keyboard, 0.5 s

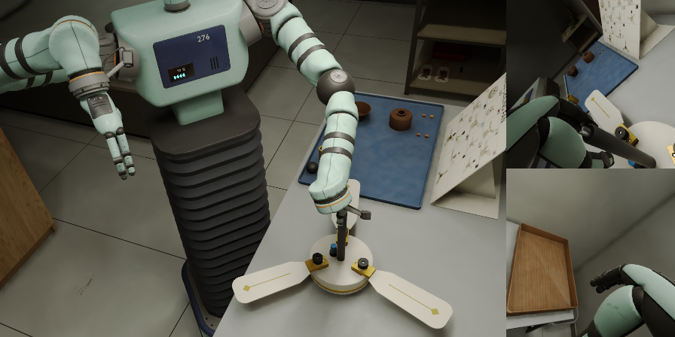R -281 528 638, 0 100 0, 38 0 -93, 81, tips 13 -10 103, 18 89 104, 3 90 105. L 131 900 789, 0 100 0, -27 0 -96, 30, tips 15 -19 105, 18 -62 106, 3 -60 105. Base. Camera 1938, -6 67 74, 100 10 0

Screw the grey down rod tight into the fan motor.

L> d5 r3 w3 q1 x13 thumb -1 -8 0 index 0 6 -1 middle 1 9 0
